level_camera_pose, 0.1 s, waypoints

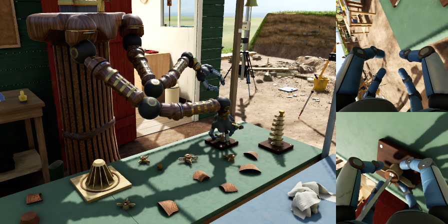R 333 713 1621, 14 87 48, -97 22 -11, 64, tips 0 -42 178, 41 -1 179, 0 42 178, -43 0 179. L 340 468 1895, 77 64 -6, -49 52 -70, 57, tips 0 39 179, 39 0 178, 0 -39 179, -39 0 179. Base. Camera 769, 0 33 95, 100 0 0
R583678655514587548403522489064t500500500i500500500m500500500r500500500 L585617724577564494451552430057t500500500i500500500m500500500r500500500 B500500500

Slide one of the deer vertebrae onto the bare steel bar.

R581665649514587546403523487063i503501501m501500500r499500500 L582621715576564486449544426058
